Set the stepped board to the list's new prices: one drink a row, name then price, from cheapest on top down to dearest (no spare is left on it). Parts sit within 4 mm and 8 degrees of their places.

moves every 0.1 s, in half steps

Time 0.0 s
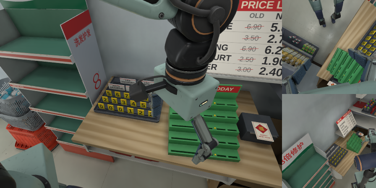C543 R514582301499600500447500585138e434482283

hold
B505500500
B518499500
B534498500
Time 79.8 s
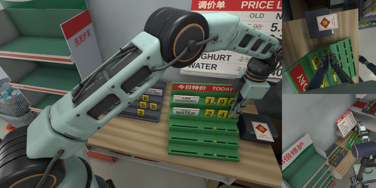C543 R589626353500600500486500401005e512528320

R499500502500500500509
hold
hold
hold
hold
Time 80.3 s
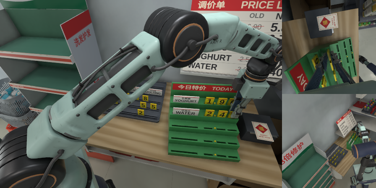C543 R589626353500600500486500401015e512528320

R500488500
R496472499
R482450502
R463436508
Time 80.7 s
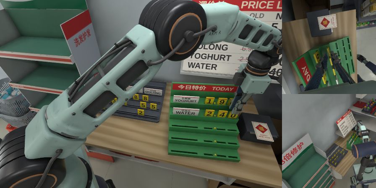C543 R586618353500600500486500401015e510524319

R436438514
R415448517500502500500
R401464519
R399478520499502502511
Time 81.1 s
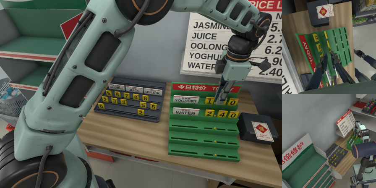C543 R567608357501600501485501401015e496508318

R396484523499504502500
R395486522
R395488522499502502500
R397490526
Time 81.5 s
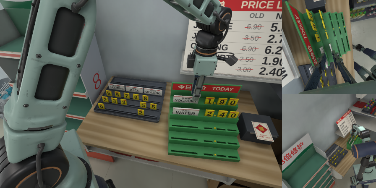C543 R544605362501600501483501401026e481496316

R398494531499502502500e442474499
R396498538e447480502
R402506544501502503500e458486508
R407512550
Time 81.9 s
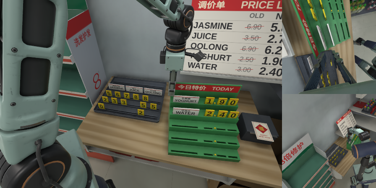C543 R522606371501600501482501402026e469491316

R413518559499502502500
R417526564499504502500
R424534571
R433538575
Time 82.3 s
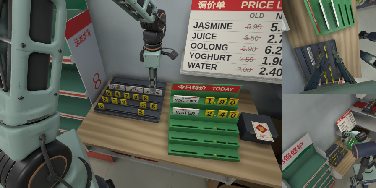C543 R505612385500600500480500402026e465493322

R440542580502502501500
R446544582
R450548582502502501500
R454550585502502501500
